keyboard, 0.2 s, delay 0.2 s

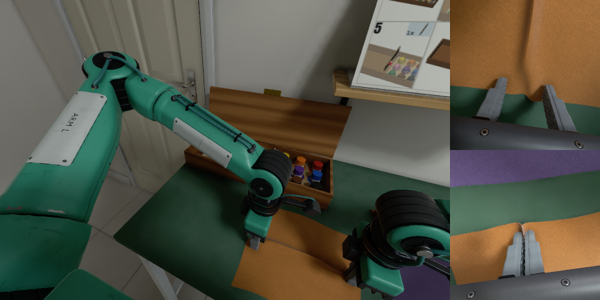R 272 449 153, 0 100 0, -43 0 -90, 2. L 82 439 242, 0 100 -1, -44 0 -90, 46. Base. Head 22 36. Camera 462, 0 59 81, 100 0 0

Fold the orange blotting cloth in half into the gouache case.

R> x1 L> f6
